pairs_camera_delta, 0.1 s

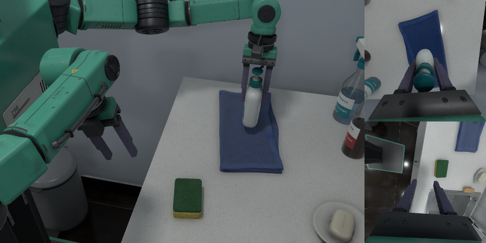R -128 63 819, 28 65 70, 96 -13 -25, 45. L 189 -64 1056, -4 87 50, -98 -13 15, 42. Camera 778, 0 -75 -67

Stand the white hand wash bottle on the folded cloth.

R: position x=+0 y=+0 z=+0 rotation rx=+0.1 ry=+0.0 rz=+0.0 | L: position x=+1 y=+12 z=+15 rotation rx=+0.4 ry=+0.1 rz=-0.1 grip=-6
